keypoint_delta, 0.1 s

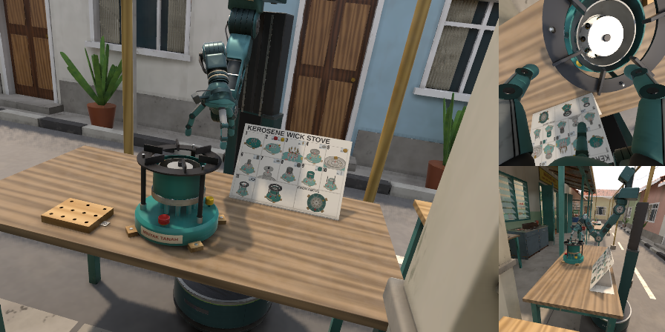R -71 296 976, -1 100 0, -40 0 92, 144, tips 0 -81 152, 69 40 153, -70 40 152. Base. Camera 595, 4 36 93, 99 -12 0

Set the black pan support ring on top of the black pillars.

R553497497520500505485500498t500500500i501500500m500500500 B500500500
